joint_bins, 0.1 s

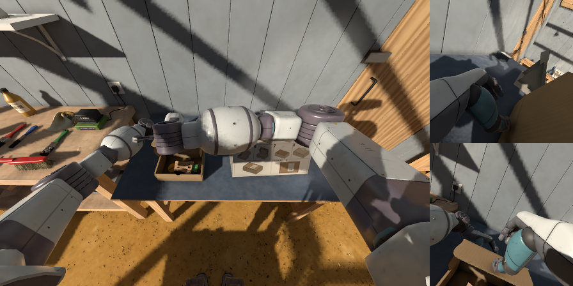R joints 86 17 -91 118 17 -95 101, 598 180 1059, 31 16 -94, 95 -2 31, 51, tips 22 23 153, 30 94 155, 6 95 155. L joints 60 35 -56 53 128 -75 -30, 701 176 859, -60 -62 -51, -72 69 0, 56, tips 22 -20 153, 30 -96 155, 6 -96 155. Torso joints 542. Base. Head 0 49. Camera 141 0 1518, 66 0 -75, 0 -100 0

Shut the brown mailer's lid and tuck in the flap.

125 127 124 130 120 125 131 114 128 128 128 128 128 128 128 128 128 128 128 128 128 128 128 128 120 128 128 128 128 128 128 128 128 128 128 128 128 128 128 128
